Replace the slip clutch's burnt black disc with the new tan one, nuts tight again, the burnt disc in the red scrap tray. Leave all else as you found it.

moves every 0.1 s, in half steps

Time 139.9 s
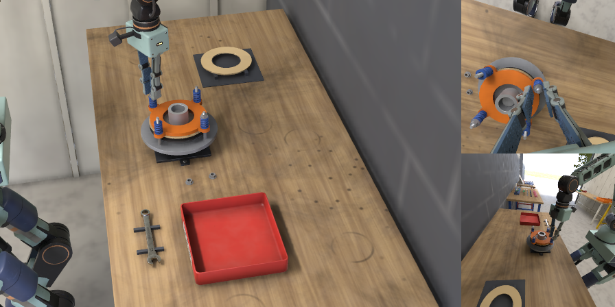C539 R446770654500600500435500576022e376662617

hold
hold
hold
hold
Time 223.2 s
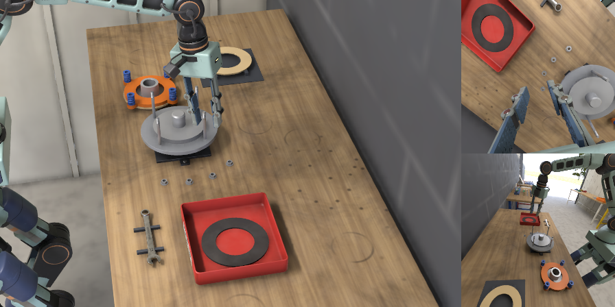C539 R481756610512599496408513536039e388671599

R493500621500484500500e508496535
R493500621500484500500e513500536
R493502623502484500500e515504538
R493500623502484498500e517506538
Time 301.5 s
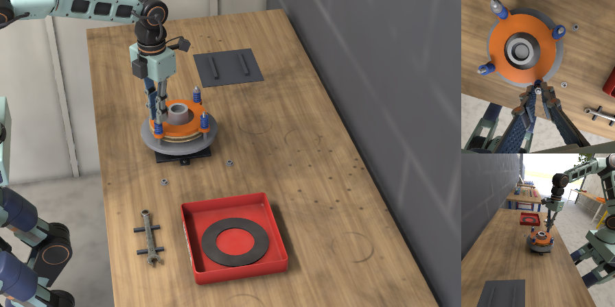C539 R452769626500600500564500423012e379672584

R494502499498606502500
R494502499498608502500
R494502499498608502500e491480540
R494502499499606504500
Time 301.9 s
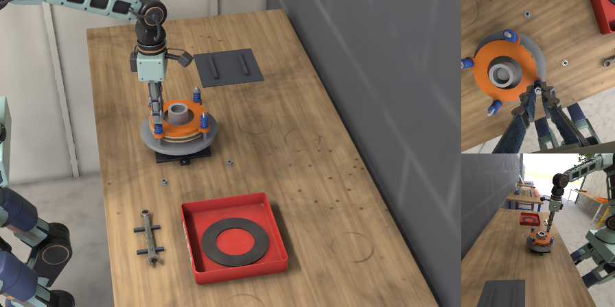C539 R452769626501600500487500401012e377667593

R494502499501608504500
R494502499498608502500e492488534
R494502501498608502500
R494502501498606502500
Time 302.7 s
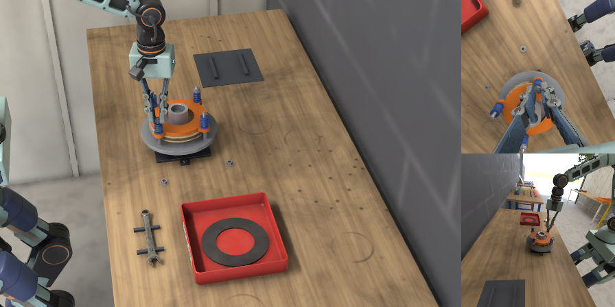C539 R451769626501600500402500520012e374662606

R496502501498606502500e500498514
R496504501498608502500
R496504501500600502510
R498504500500560500509
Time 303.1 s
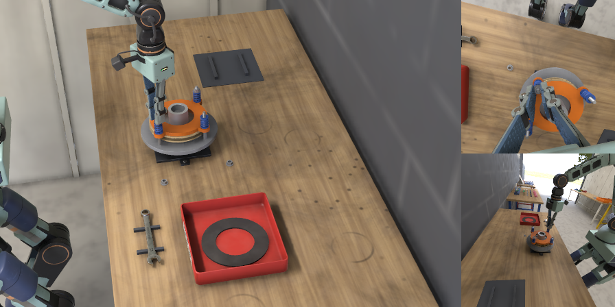C539 R451769626500600501442500582014e374662609

R498502500498520500500
hold
R500502500500490500500
R500500500500450500500
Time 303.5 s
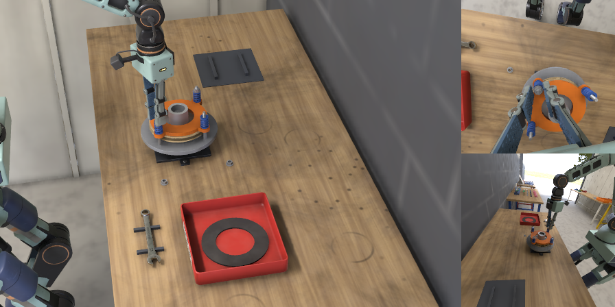C539 R451769626500600500439500579022e374661610

R500500500500406500500e503504481
R500500500502386500500
R500500500502382500500
R500500500500382500500
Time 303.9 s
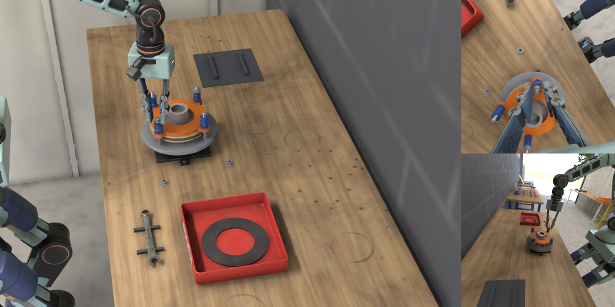C539 R451769626500600500400500506022e374662606

R500500500500384500500e505508473
R500500500502384500500
R500500500502382500500
R500500502500380500500e507510468
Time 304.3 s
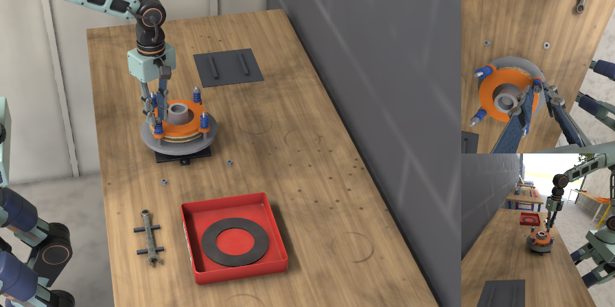C539 R451769626500600500433500426022e375664601

R500500500500382500500
R500500498502384500500e507514460
R500500500502384500500
R500500500500384498500e510520456
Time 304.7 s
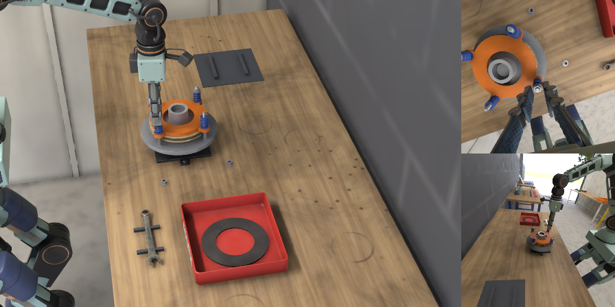C539 R451769626500600500516500401022e377667592

R500500502500384498500
R500500500500384500500
R500498500500384500500e518534450
R500498502502384500500
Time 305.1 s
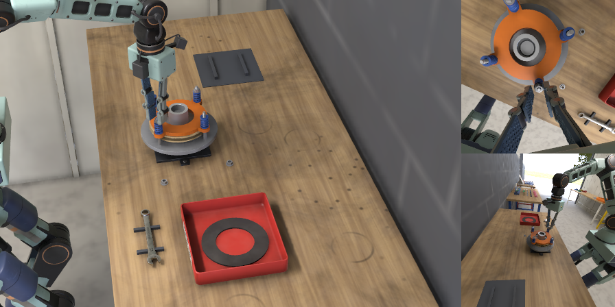C539 R451769626500600500587500450022e380673582

R500500500502382500500
R500502500500382498500e520542454
R500500500500382498500
R500500500500384500500
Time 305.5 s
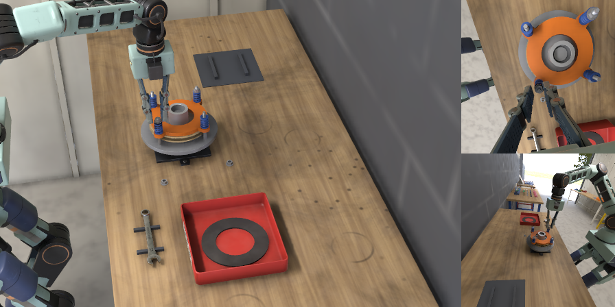C539 R451769626500600500593500536022e384682572

R500500500500382500500e524552461
R500502502500382498500
R500500500502392498500
R500500500500432500500
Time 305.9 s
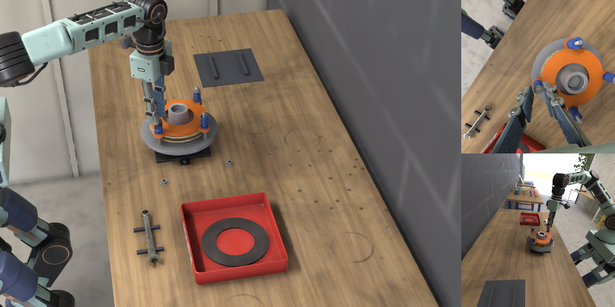C539 R451769626500600500537500593022e388693564

R500500500500478500487
R500500502500498500500
hold
hold
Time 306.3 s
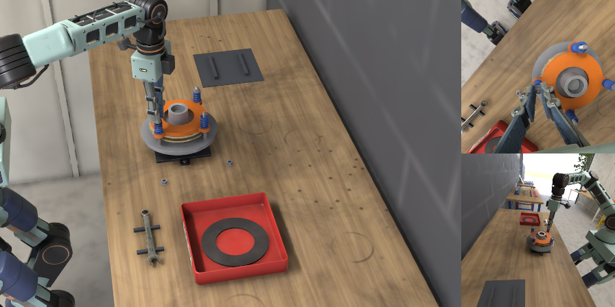C539 R451769626500600500534500594013e389694564

R500502500500508500500e502502500
R500502500500550500500e495484509
R500502500500594502495
R500502500500614502504
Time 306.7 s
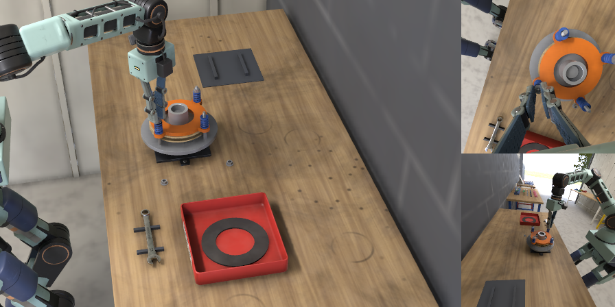C539 R451769626500600501573499568012e387689566

R500502498498616502500e478452536
R500502498498616502500
R498502498498618502500
R498502498498618502500e480456546
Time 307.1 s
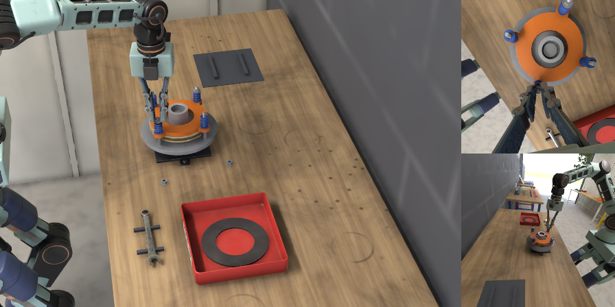C539 R451769626501600501599500486012e383679575

R495502497498618502500
R495502497499618504500e484464549
R495502497499618504500
R493502497499618504500e486470549
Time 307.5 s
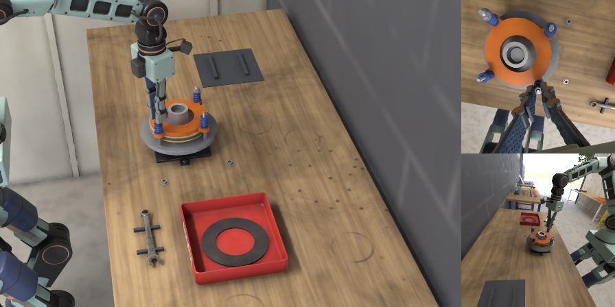C539 R452769626501600501551501414013e379671585

R494502499496616503500
R494502499496618503500e490478546
R494502499498618502500
R494502499500616502500
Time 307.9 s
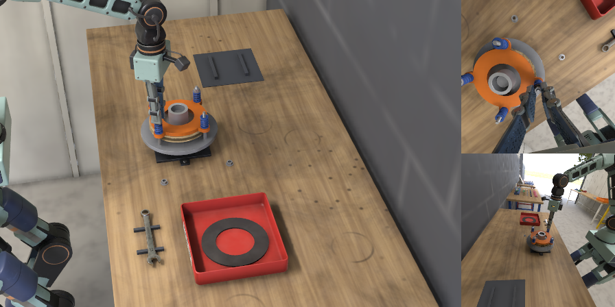C539 R452769626501600500465501406013e376666595

R494502499501618504500e494488534
R494504501499618504500
R494504501498618502500
R494504501498616502500e496492525
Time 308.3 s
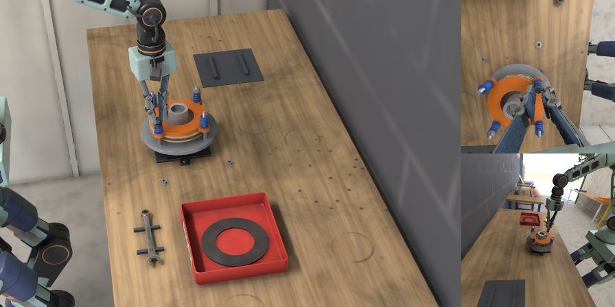C539 R451769626501600500405501469012e375663603

R494504501500616502500
R496504501500618502500
R496504501498618502500e500498520
R496504501498618502500
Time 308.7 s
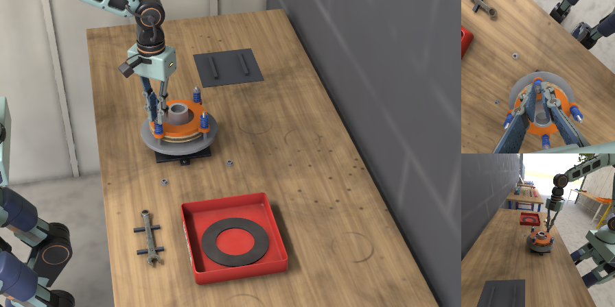C539 R451769626501600500416500554012e374662608

R496504501498610502510
R498504500498568502509
R498502500500524500500
hold
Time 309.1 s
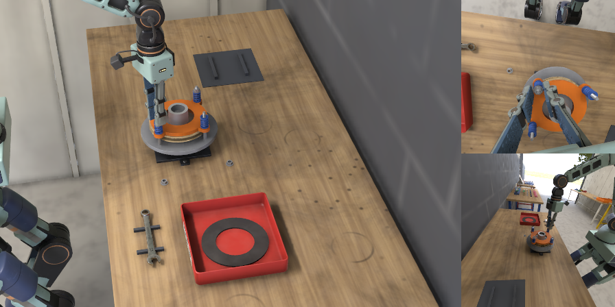C539 R451769626500600500445500584022e374662610

R500500500500500500500
hold
hold
hold
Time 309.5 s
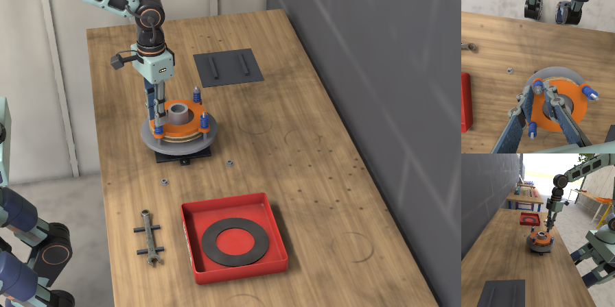C539 R451769626500600500445500584022e374662610

R500500500500450500500
R500500500500400500500e502504479
R500500500502384500500
R500500500502382500500
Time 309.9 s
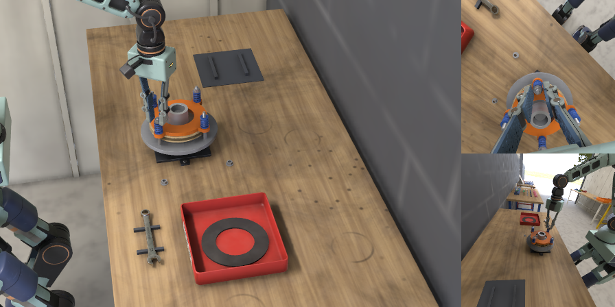C539 R451769626500600500404500529022e374662607

R500500500500382500500
R500500500500382500500e503506473
R500500500502382500500
R500500500502384500500
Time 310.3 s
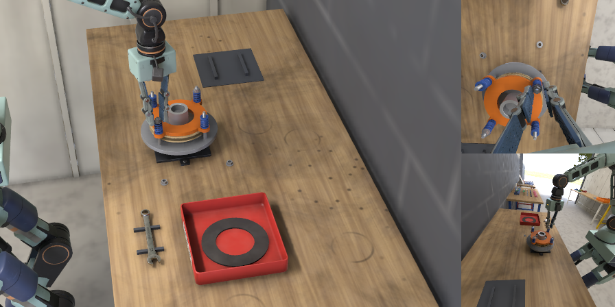C539 R451769626500600500418500443022e375664602

R500500502502384500500e505508469
R500500500500384498500
R500500498500382498500e507514460
R498500502500382500500
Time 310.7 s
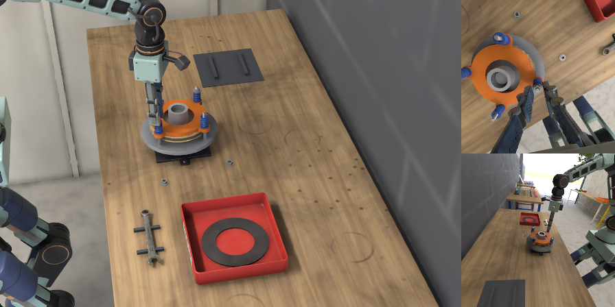C539 R451769626500600500493500400022e376666595

R500500500502384500500
R500498500502384500500e514526453
R500500500500384500500
R502500500500384498500e518534450
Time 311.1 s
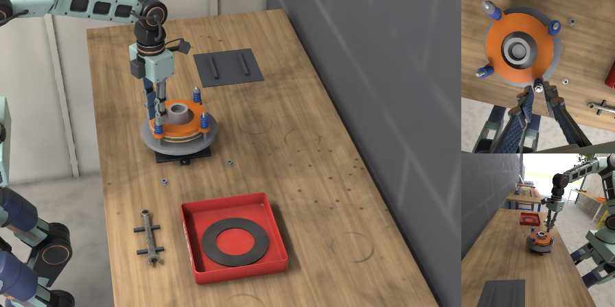C539 R451769626500600500573500432022e379671585

R500500502500382498500
R500500500500382500500
R500500500500384500500e522544451
R500500500502382500500
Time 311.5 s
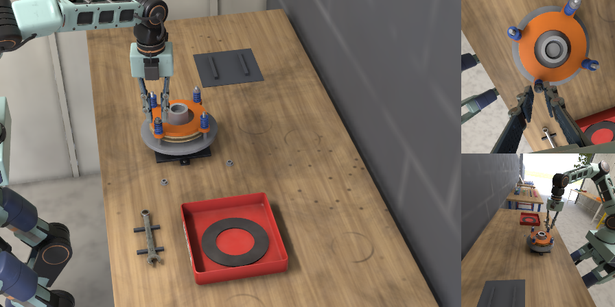C539 R451769626500600500599500515022e383680574

R500502500500384500500
R500502500500384498500e522548464
R500500502500382498500
R500500500500394500500
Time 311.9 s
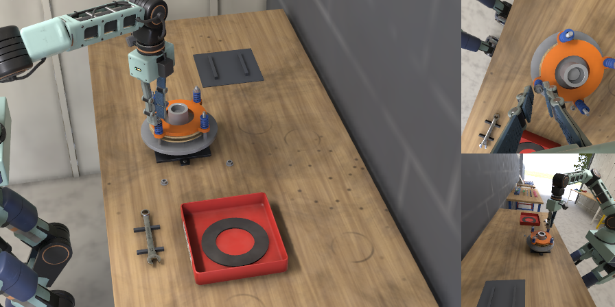C539 R451769626500600500552500586022e388690566

R500500502500434500500
R500500500500476500487
hold
hold
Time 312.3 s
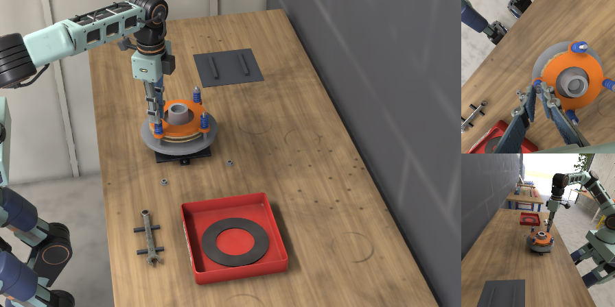C539 R451769626500600500534500594013e389693564

hold
R500502500500508500500e502504498
R500502500500550500495e493486507
R500502500500594502504
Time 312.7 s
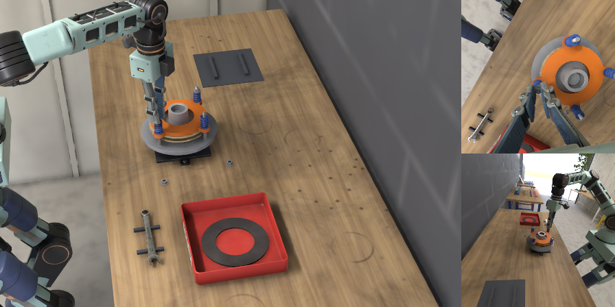C539 R451769626500600500557500582012e389692564

R500502500500614502500
R498502500498616502500e478450536
R498502498498618502500
R498502498498618502500e479454544
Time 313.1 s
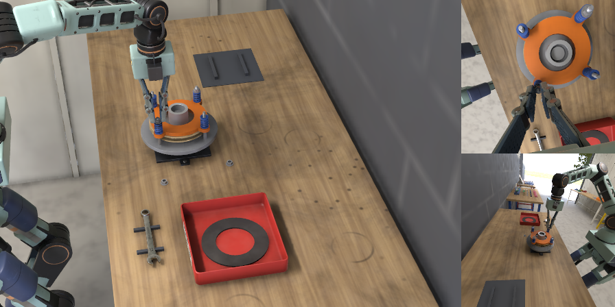C539 R451769626500600501600500508012e384681572

R498502498498618502500
R496502499498616502500e482460548
R496502499498616502500
R496502499499618504500
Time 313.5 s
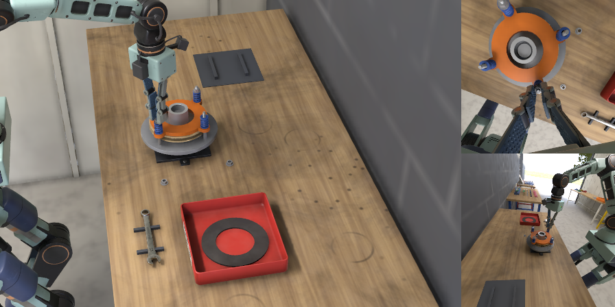C539 R452769626501600501569500427013e379672582

R494502499499618504500e488472549
R494502499498618502500
R494502499498618502500
R494502499499616504500e493484540
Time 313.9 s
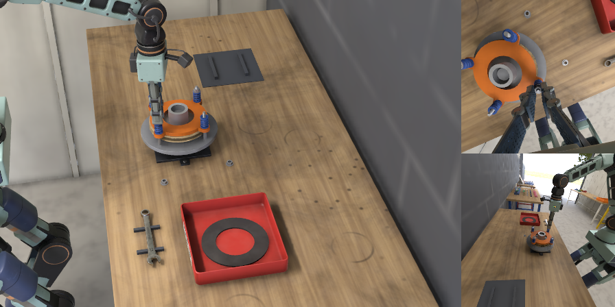C539 R452769626501600500486501401013e376666593

R494502499499616504500
R494502499498618502500
R494504501498616502500e495490529
R494504501498616502500
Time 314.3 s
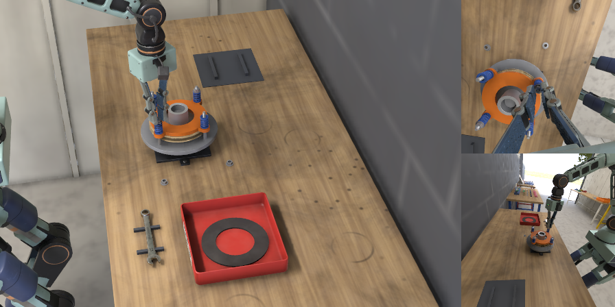C539 R451769626501600500414501449012e375664601

R494504501500616502500
R496504501500618502500
R496504501499616504500e501498518
R496504501499618504500
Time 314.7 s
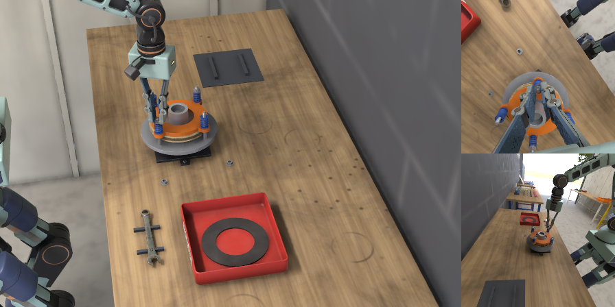C539 R451769626500600500406500535012e374662607

R496504501498616502500
R496504501498608500510
R496504501498568500509
R500502500500524500500
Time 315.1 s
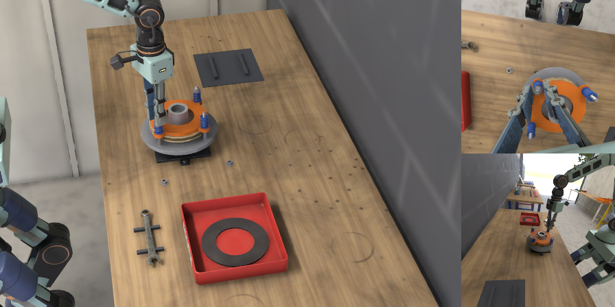C539 R451770626500600500445500583022e374662611

hold
R500500500
hold
hold
hold
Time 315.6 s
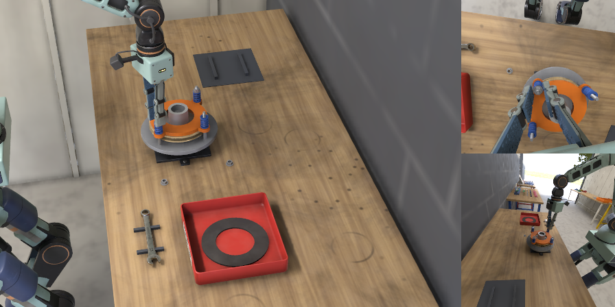C539 R451770626500600500445500584022e374662611

R500500500500450500500e503502483
R500500500500400500500
R502500498502384500500
R500500502502382500500
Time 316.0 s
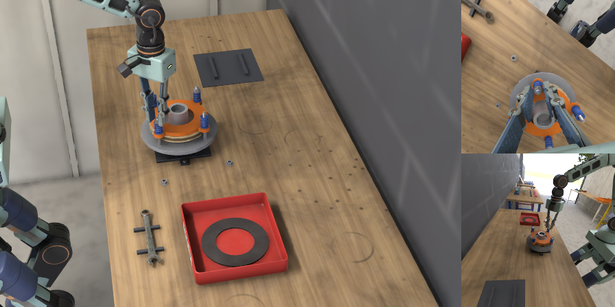C539 R451770626500600500408500539022e374662607

R500500500500382500500e504506477
R500500500500382500500
R500500500502382500500
R500500500502384500500e505508469
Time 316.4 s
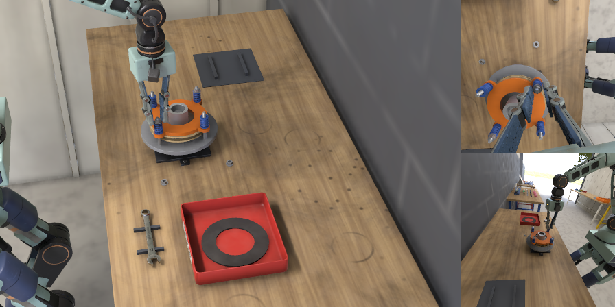C539 R451770626500600500412500453022e375663602

R500500500500382500500
R500500500500382498500e506512464
R500500502502382500500
R500500500502384500500
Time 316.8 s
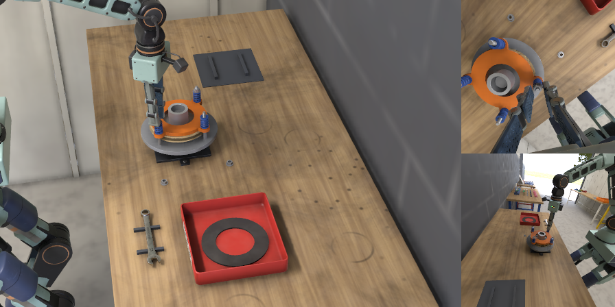C539 R451770626500600500482500402022e377666594

R502500500500384498500e509520458
R498500500500382498500
R500500500500384500500
R500500500500384500500e518532450
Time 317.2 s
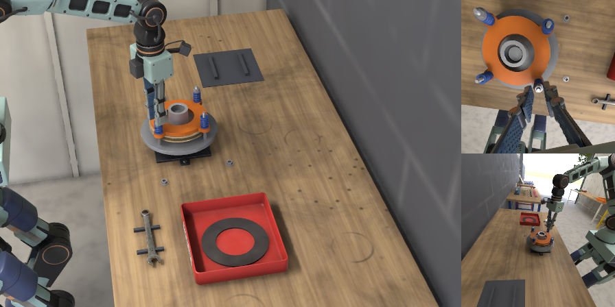C539 R451770626500600500565500424022e379671585

R500500502500382500500
R500500498500384500500
R500500500502384500500e520542452
R500500500502382500500
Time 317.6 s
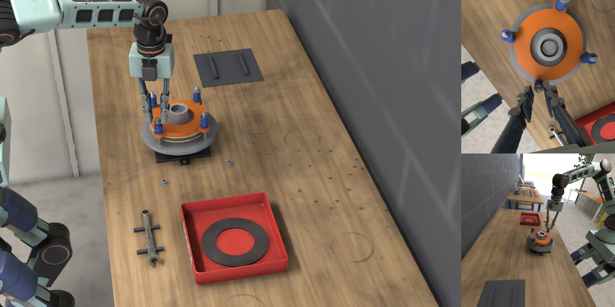C539 R451769626500600500600500503022e383679574

R500500500500384498500e523550457
R500500502500384498500
R500500500500382498500
R500500500500390500500
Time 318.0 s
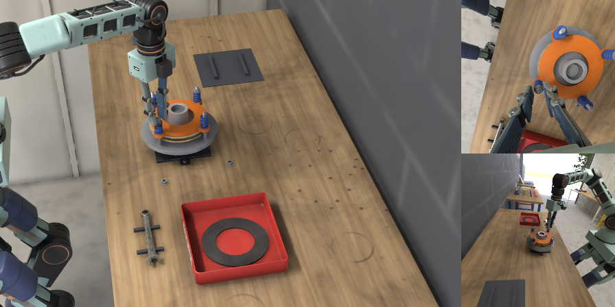C539 R451769626500600500560500580022e388690566

R498502500500432500500e515532481
R500502500500476500487
R500500500
hold
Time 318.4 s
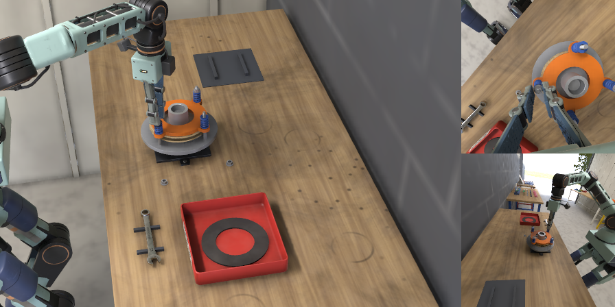C539 R451770626500600500533500594014e390694563

hold
R500500500500508500500
R500500500500550500500
R500500500500594502495
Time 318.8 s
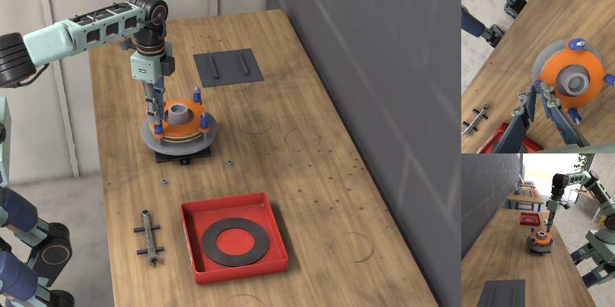C539 R451770626500600500548500588013e389692565

R500500500500614502504e479454532
R500500500498616502500
R498500498498616502500e481454540
R498500498498618502500
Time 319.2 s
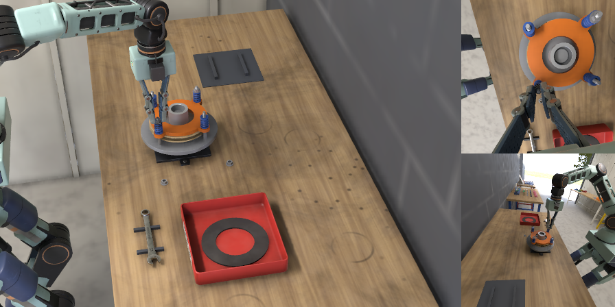C539 R451770626500600501598500519012e384681572

R498502498498616502500
R496502499498616502500e482460548
R495502497496616503500
R495502497498618502500e484468549
